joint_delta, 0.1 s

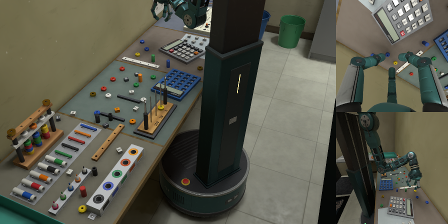R joints -10 5 120 -34 -98 -132, 431 3 207, 4 2 -100, -64 77 -1, 36, tips 0 -27 152, 23 13 152, -23 13 152. Torso joints 779. Base. Camera -1059 974 1008, 64 -43 -63, -56 -83 0

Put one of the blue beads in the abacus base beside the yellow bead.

R502497506501499498501t500501500i500500500m500499500 B508500512
